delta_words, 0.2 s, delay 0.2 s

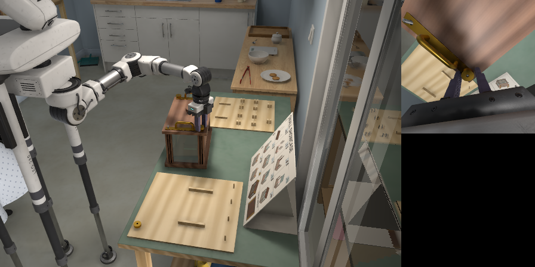R -8 749 1202, -1 100 0, 62 0 79, 32. Base. Camera 965, -1 55 84, 100 1 0

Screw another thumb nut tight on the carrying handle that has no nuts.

R near 1 ccw 49 B500500500
